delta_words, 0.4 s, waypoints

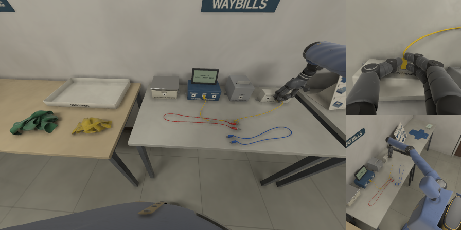R 791 581 693, -13 99 2, -99 -13 -5, 5, tips 0 -13 175, 15 11 177, -15 17 178. Base. Camera 638, 0 73 68, 100 1 0

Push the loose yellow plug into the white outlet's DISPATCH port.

R down 1 away 9 tipaway 0 close 5t500529484i500477489m500472487 B500500500
